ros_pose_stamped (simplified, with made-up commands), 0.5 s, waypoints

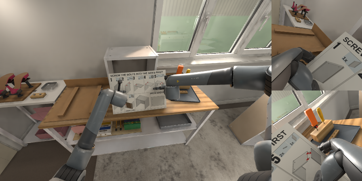R 679 -291 911, 76 38 -53, 31 -93 -22, 96, tips 17 -11 122, 28 98 126, 6 105 125, -18 105 121. L 679 42 910, 76 -38 -53, -32 -93 20, 96, tips 17 12 122, 28 -98 125, 6 -105 124, -18 -105 121. Base. Head -9 39. Camera 135 -13 1359, 77 -12 -63, -15 -99 0
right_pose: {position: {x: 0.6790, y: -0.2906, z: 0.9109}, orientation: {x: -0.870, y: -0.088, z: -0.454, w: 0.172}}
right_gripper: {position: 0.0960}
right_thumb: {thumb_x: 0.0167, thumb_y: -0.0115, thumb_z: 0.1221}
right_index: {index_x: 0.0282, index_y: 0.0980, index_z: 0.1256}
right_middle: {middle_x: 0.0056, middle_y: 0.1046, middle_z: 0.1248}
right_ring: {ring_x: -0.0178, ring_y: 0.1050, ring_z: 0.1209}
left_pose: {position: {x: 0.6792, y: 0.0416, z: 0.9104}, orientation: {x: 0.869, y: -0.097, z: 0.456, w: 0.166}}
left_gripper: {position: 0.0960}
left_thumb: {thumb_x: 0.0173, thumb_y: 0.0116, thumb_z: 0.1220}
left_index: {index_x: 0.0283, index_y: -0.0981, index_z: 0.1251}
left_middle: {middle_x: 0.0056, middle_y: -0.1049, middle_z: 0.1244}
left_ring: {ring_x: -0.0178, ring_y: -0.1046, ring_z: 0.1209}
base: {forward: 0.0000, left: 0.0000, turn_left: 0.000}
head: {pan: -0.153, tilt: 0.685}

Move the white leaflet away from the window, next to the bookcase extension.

right_pose: {position: {x: 0.6739, y: -0.3089, z: 0.9141}, orientation: {x: -0.870, y: -0.092, z: -0.453, w: 0.173}}
right_gripper: {position: 0.0927}
right_thumb: {thumb_x: 0.0168, thumb_y: -0.0116, thumb_z: 0.1221}
right_index: {index_x: 0.0275, index_y: 0.0945, index_z: 0.1260}
right_middle: {middle_x: 0.0056, middle_y: 0.1056, middle_z: 0.1248}
right_ring: {ring_x: -0.0183, ring_y: 0.1053, ring_z: 0.1209}
left_pose: {position: {x: 0.6741, y: 0.0611, z: 0.9136}, orientation: {x: 0.869, y: -0.100, z: 0.455, w: 0.168}}
left_gripper: {position: 0.0939}
left_thumb: {thumb_x: 0.0173, thumb_y: 0.0124, thumb_z: 0.1224}
left_index: {index_x: 0.0275, index_y: -0.0966, index_z: 0.1257}
left_middle: {middle_x: 0.0056, middle_y: -0.1047, middle_z: 0.1244}
left_ring: {ring_x: -0.0179, ring_y: -0.1046, ring_z: 0.1209}
